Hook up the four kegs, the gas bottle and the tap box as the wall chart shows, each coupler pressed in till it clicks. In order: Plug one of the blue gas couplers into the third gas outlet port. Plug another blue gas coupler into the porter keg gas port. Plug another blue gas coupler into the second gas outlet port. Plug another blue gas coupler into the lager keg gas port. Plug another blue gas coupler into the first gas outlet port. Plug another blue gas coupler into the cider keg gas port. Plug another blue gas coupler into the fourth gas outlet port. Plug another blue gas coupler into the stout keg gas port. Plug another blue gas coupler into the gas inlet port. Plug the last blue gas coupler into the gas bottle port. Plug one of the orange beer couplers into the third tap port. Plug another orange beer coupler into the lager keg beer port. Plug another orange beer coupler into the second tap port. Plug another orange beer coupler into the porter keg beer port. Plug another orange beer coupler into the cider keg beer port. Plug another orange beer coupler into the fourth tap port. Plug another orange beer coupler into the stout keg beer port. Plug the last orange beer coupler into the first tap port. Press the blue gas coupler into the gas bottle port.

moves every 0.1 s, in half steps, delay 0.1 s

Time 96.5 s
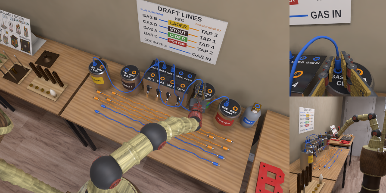C558 R568805452529513595596499471017e494720338

R495532493
R493538493493502503500
R493534493
R493524493
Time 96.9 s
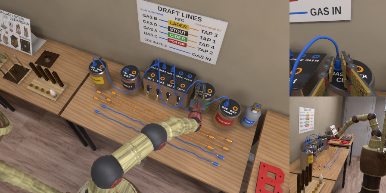C558 R568807452529512595596499471017e494722339

R496512497495500503500
R498500500498500502500
R498498500
hold
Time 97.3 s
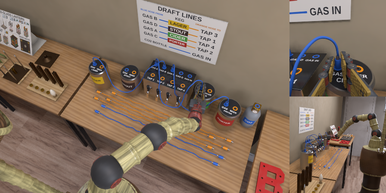C558 R568807452529514595596499471017e494722339

hold
R498498498500500498511
hold
R498498498500500500500
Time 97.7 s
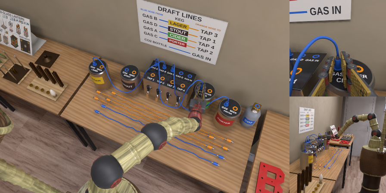C558 R568807452529513595596499471017e494721339

hold
hold
hold
R496494499
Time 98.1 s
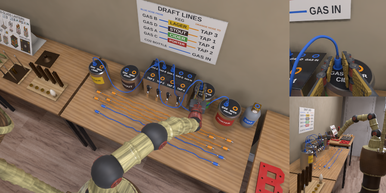C558 R569807452529514595596499471027e494721339

hold
hold
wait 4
R496494497
hold
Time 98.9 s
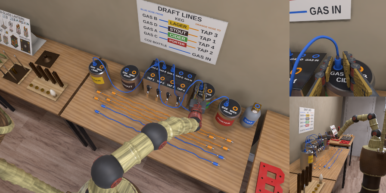C558 R568807452529514595596499471028e494721339

hold
hold
R490488471500500500504
R480478439
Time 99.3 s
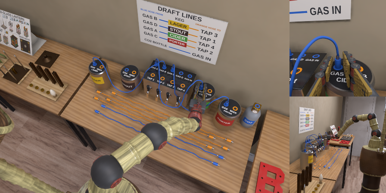C558 R568806450529514595596499471028e493720338

R474462409494498501500
R471452394487494503500
R472442386474486507500
R477442385463478509500
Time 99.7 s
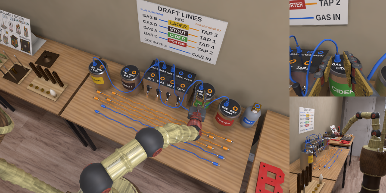C558 R563799432526520594596499473032e490709328

R489442394455474509500
R496452401451470508500
R505456407448468506500
R513464409444464503500
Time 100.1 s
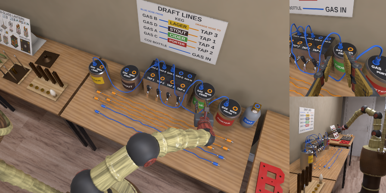C558 R561788410507550586600499492032e485688315

R522470413441462498500
R532478415442460494500
R540486416441460490500
R547496418442460486500
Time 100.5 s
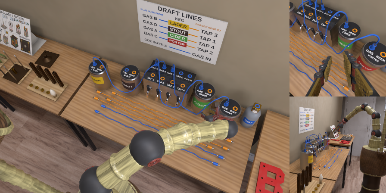C558 R566783393489579560598499519032e489678312

R552502423444460483500
R556512428447458479500
R559522430448456475500
R563532433451456472500
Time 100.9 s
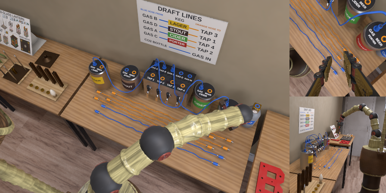C558 R578785377489597522588500548032e497681317

R564548437457454469500
R563568441464450466500
R556592448471450470500
R545610458484454480500
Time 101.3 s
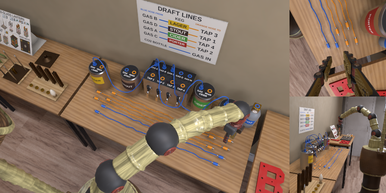C558 R592797364507599493567500575032e501686322

R533624470492462488500
R522632480497472493500
R510630490499482496500
R503624495
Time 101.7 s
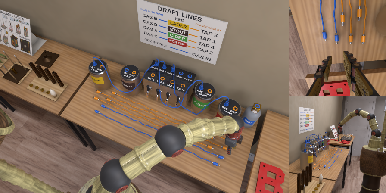C558 R599827358516598491546501589032e510700325

R500604498
R496582497
R498548498
R496520497
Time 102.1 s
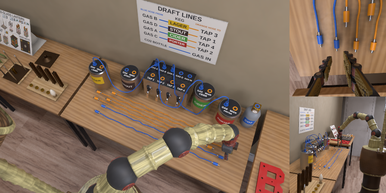C558 R599845358516598491545501589032e514709328

hold
hold
R482512507
R469528512502500500500
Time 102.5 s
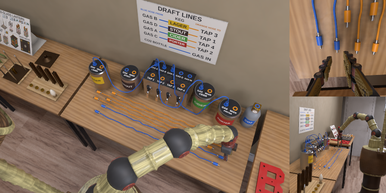C558 R599846358517598491545500589032e515711328

R460538514
R467534514
R471530510
R480524506
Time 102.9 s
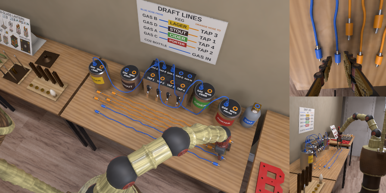C558 R592854361516598491545500589032e514713330

R489514504
R492508500
hold
hold
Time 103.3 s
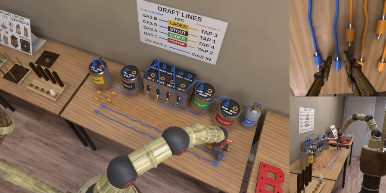C558 R590858362517598492545500589032e514715332

R496500499500500500468
hold
hold
hold
hold
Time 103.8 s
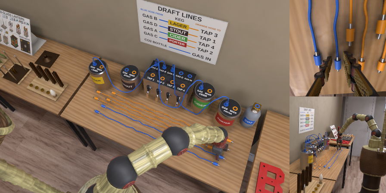C558 R590858362517598492545499589028e514715332

hold
hold
hold
hold
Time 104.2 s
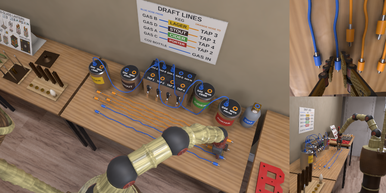C558 R590858362517598492545500589017e514715332

hold
R496468501
R491434504
R486398518
R476384530502500502500
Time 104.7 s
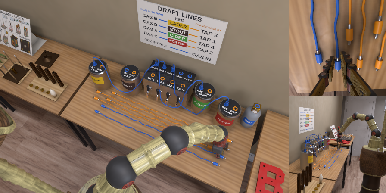C558 R590852363517598492545500589017e512711331

R468376547505500507500
R462378558507502514500
R458384567508506520500
R455388572511510525500
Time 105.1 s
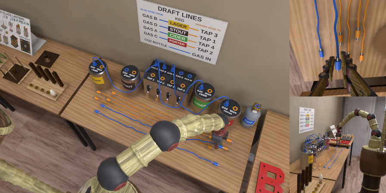C558 R583828371513599495545499589017e503697330

R451392580515514526500
R446396583519516528500
R443402588520518531500
R444404593524522533500
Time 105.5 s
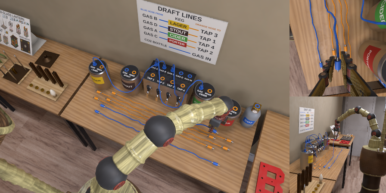C558 R572804389493600505555499583017e499689332

R445408597528526534500
R445412599532528535500
R446416603536530536500
R445420607540532535500
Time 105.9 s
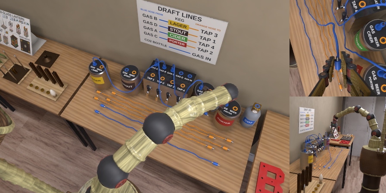C558 R562789407476594524568499573017e498688333

R449424608542534533500
R452430605547538532500
R457438601549538528500
R460448598550540525500
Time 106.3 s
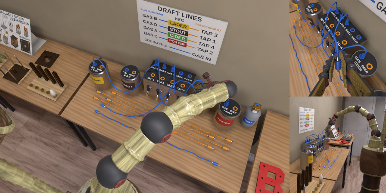C558 R552774430465576555584499554017e496686332

R464456597549540520500
R469466594550542516500
R474476589549542512500
R477490585547544510500
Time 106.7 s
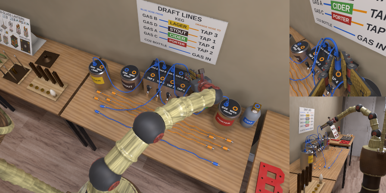C558 R545766451476547585596498528017e489684332

R482514586540546504500
R485546585531548500500
R488584567518534500500
R494614542508518502500
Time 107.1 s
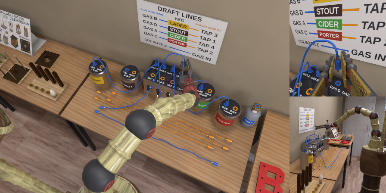C558 R541769469503520598600498497017e482692339

R500618518
R501604506
R500574508
R500546520500502498500
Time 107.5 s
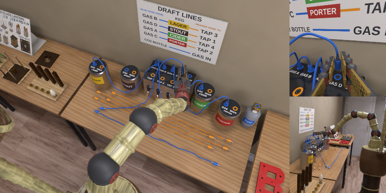C558 R540792476511517598599499489017e485707349

R502522531
R501508533
R501498523
hold
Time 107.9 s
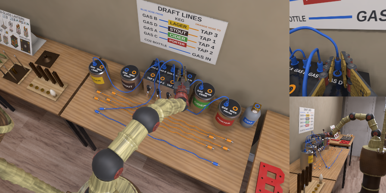C558 R541799482511517598599498489017e487714354

hold
hold
hold
hold
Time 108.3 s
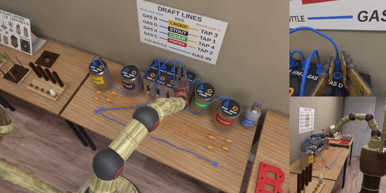C558 R541799483512517598599498488017e487715355

hold
R500496498
R500496498
hold
hold
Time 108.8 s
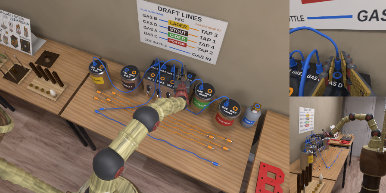C558 R541799483512517598599498489017e487715355

R496504499500498502500
R492510498498498502500
R495514497
R496512497
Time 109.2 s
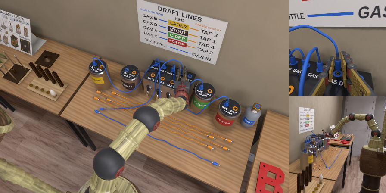C558 R541801483511518598599499489017e487716355

R498514498
R498516498
R497520495
R497528493496500501500
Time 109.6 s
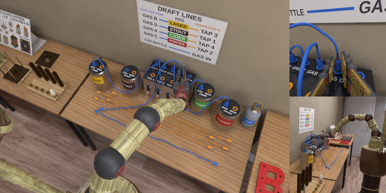C558 R540805483511517598599498489017e488718356

R498532491493500503500
R496540491
R496538491
R496528491
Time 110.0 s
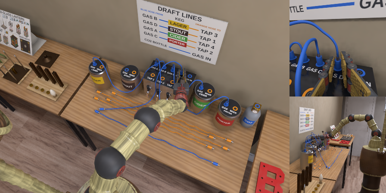C558 R540806483511517598599498489017e488720357

R497514495496500501500
R498500498498500502500
R498498500
hold
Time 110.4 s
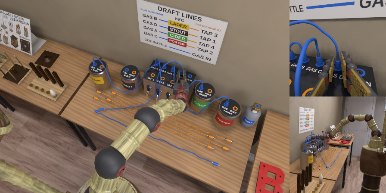C558 R541806483511518598599499489017e488720357

R498498498
hold
R498498498502500500511
hold
hold
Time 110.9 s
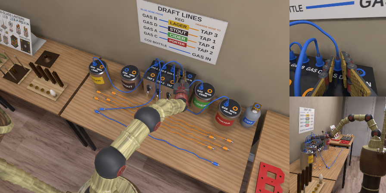C558 R541806483511518598599499489017e488719356

hold
hold
hold
hold
